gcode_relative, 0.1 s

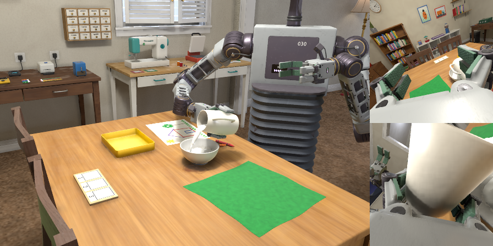R 446 -239 144, 49 87 -10, 16 -21 -97, 93. L 485 -29 363, 49 -87 -7, -87 -49 -4, 112. Camera 1625 -110 571, -91 -22 -34, -24 97 1

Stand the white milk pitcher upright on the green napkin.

T1 G91 G1 X0.2 Y0.2 Z-0.7 A-3.5 B-2.6 C0.6 S82.9
